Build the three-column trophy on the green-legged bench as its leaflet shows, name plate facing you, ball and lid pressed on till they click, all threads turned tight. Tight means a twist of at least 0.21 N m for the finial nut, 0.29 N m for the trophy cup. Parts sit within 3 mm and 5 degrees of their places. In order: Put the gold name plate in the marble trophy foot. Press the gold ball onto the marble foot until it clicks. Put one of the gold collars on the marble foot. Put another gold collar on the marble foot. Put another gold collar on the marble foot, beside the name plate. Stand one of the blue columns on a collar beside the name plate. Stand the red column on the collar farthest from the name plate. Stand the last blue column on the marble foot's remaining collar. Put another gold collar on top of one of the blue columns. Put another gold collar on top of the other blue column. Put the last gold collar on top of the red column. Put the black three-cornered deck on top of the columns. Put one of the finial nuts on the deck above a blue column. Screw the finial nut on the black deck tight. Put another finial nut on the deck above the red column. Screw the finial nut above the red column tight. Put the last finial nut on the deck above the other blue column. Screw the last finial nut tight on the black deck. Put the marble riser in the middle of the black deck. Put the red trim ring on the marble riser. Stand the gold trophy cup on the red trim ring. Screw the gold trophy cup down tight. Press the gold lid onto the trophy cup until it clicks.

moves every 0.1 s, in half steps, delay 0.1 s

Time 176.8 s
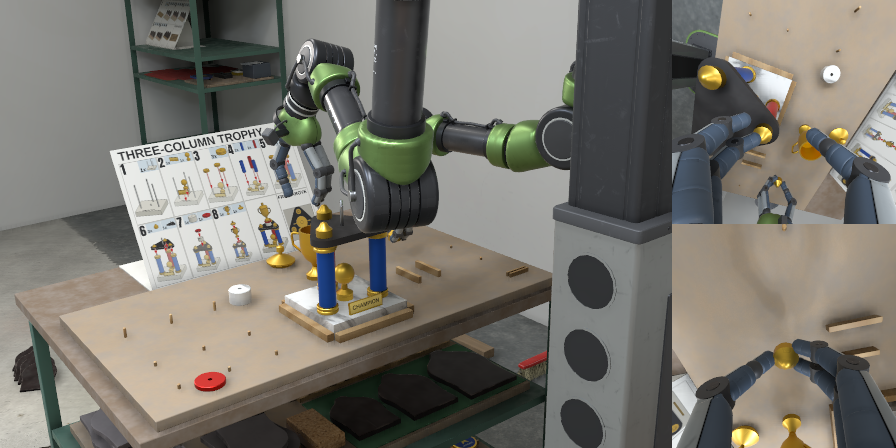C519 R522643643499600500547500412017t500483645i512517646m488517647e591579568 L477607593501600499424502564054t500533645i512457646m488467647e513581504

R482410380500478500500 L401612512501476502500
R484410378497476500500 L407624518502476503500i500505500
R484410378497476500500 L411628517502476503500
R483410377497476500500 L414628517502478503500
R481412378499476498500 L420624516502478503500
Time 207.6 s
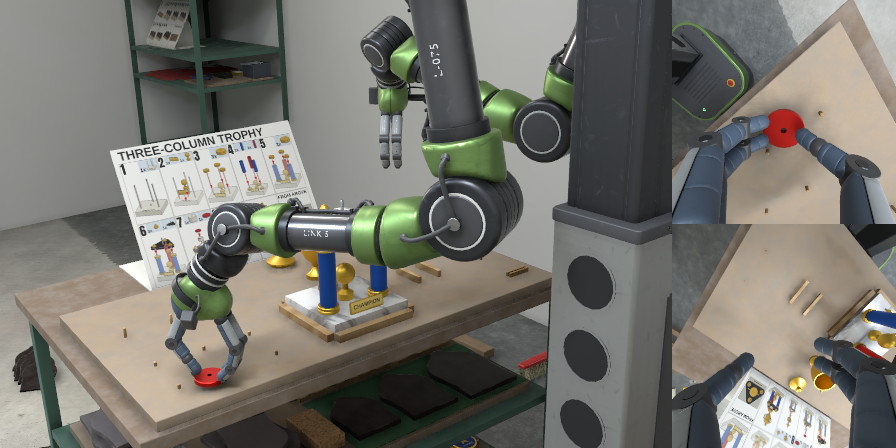C519 R522603640500600500482500402065t500458645i512541646m488540646e583577572 L444652523500600500402500518028t500521643i512476646m488476646e535580478

L565400569
L574396580
L578394584
L579394586
L577394587
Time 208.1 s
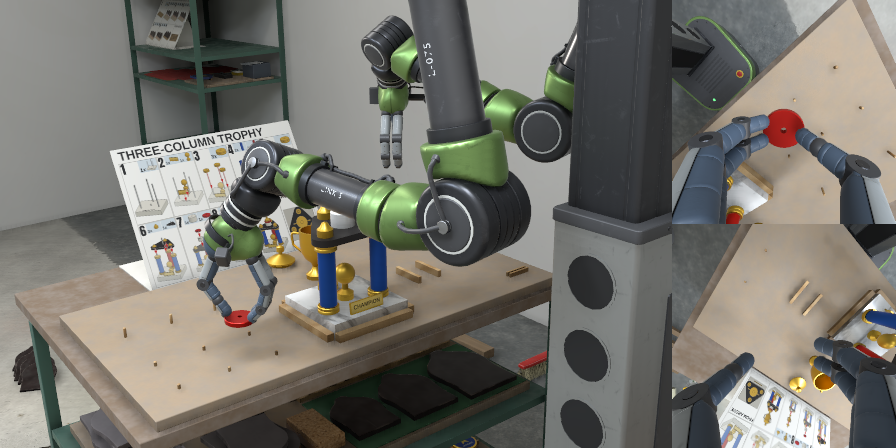C519 R523603640500600500482500402065t500458645i512541646m488540646e583577572 L457633537499600500402499518028t500521643i512476646m488476646e534579471

L577394587
L579394586
L581396589
L585400591
L587408597500500497500
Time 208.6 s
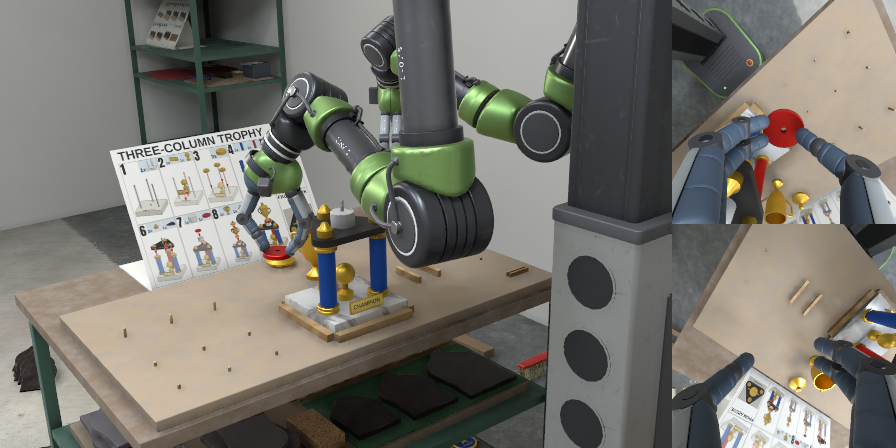C519 R523603640500600500482500402065t500458645i512541646m488540646e583577572 L472613554499600500402499518028t500521643i512476646m488476646e524581474

L591420602
L593434608
L594448610
L584470597
L565496574
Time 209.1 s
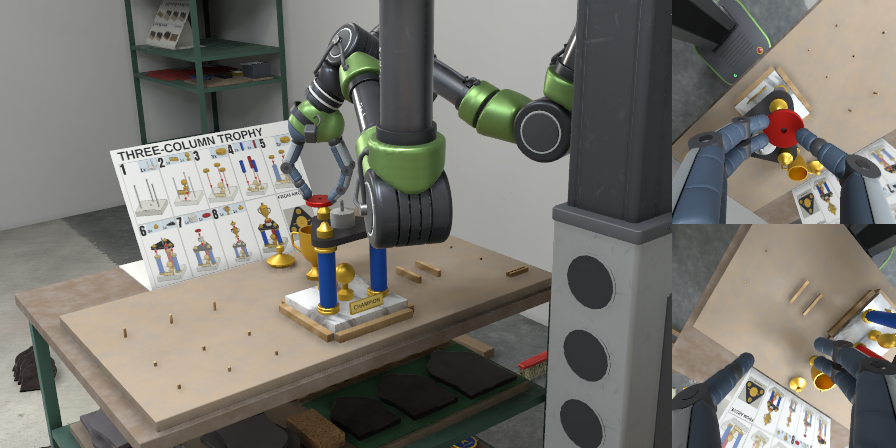C519 R523603640500600500482500402065t500458645i512541646m488540646e583577572 L489599574499600500402500518028t500521643i512476646m488476646e517582492

L543514546502498499500
L522516524
hold
hold
hold
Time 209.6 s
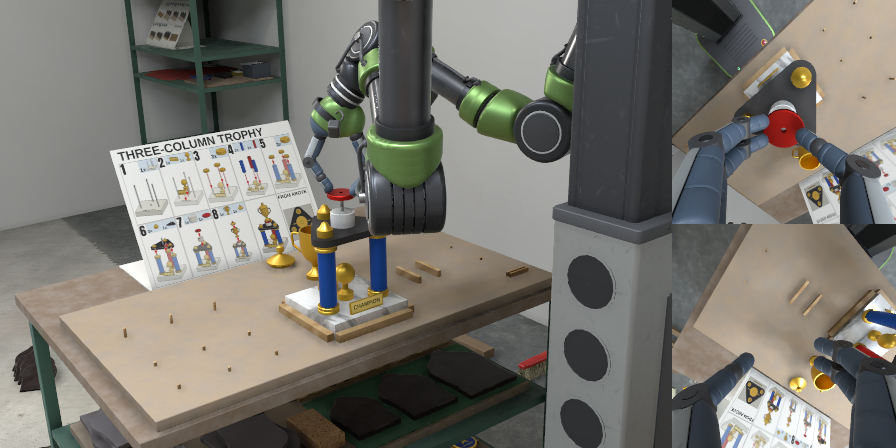C519 R523603640500600500482500402065t500458645i512541646m488540646e583577572 L496601582500600500402500517028t500521643i512476646m488476646e517582500

hold
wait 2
L502500496497500500500
L502502496496500498500
L502510496
L502520499
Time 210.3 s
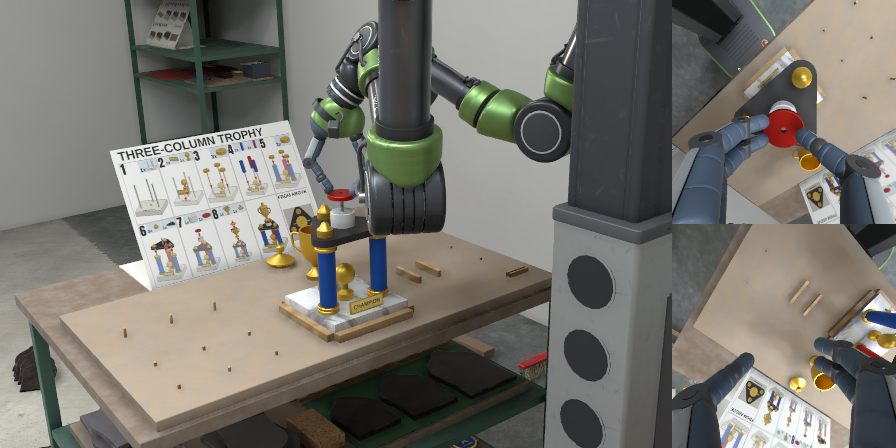C519 R523603640500600500482500402065t500458645i512541646m488540646e583577572 L496601582500600499402500517029t500521643i512475646m488476646e517581501

L502528499
L502532499
L500526497
hold
hold
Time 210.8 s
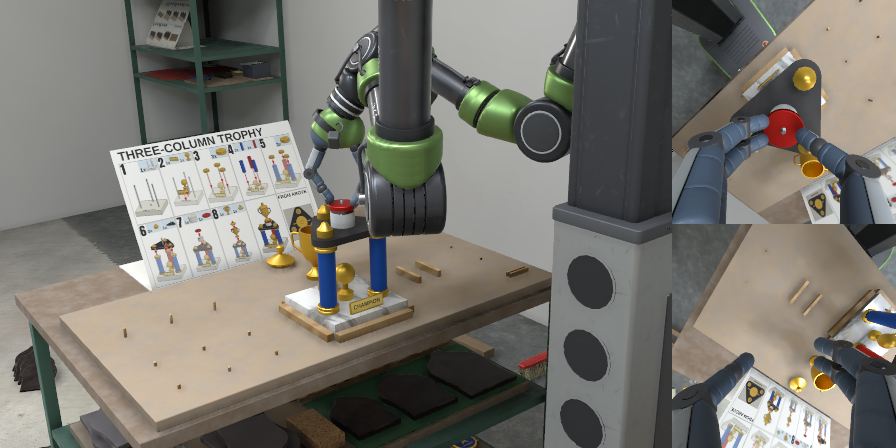C519 R523603640500600500482500402065t500458645i512541646m488540646e583577572 L496606582501600498402501517029t500521643i512475646m488476646e517582499

hold
hold
hold
Lt500484494i500516495m500515495
Lt500501500i500502499m500501499
Lt500513502i500491500m500491500
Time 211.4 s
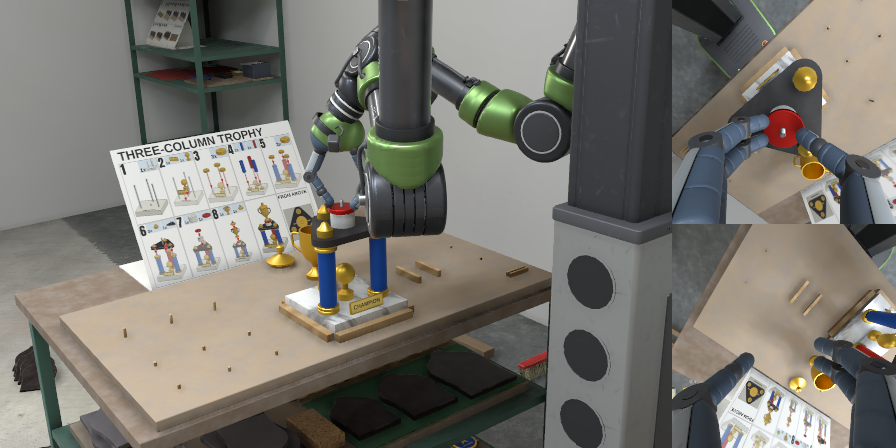C519 R523603640500600500482500402065t500458645i512541646m488540646e583577572 L496607582501600499402501517029t500521643i512476646m488476646e517582499

Lt500515503i500489501m500489501
Lt500516502i500489501m500489501
L502500499t500506501i500495501m500495501
Lt500501500i500499500m500499500
R498500497500502500500 L500496497
R484508492500506500500 L496484488t500499500
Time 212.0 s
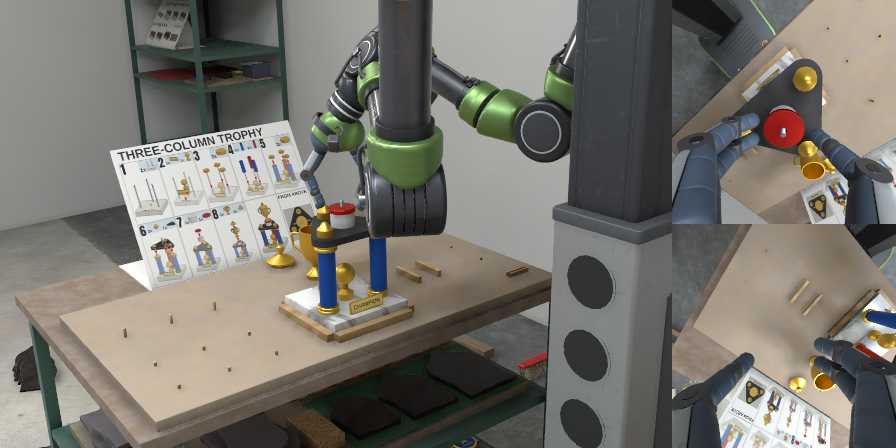C519 R523603640500600500482500402065t500458645i512541646m488540646e583577572 L496607582501600499402501517055t500537646i512465647m488465647e517582499

R464520484500514500500 L489470474t500499500
R437536474500524500500 L473468445
R415548465502532499500 L456474418
R398556458503538500500 L441486397
R390560453503540500500 L433494386
